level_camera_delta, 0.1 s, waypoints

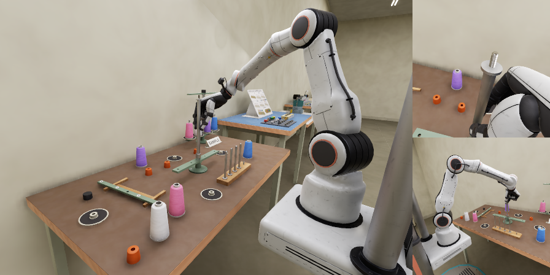R -27 222 1016, -27 91 -31, -76 -1 65, 2, tips 22 51 177, 22 84 178, 9 64 89, -14 61 79, -31 59 72. Base. Camera 458, 1 27 96, 100 -3 0

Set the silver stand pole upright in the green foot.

R500503500499501500498t503518495i503483494m500500500r500500500l501500500 B500500500
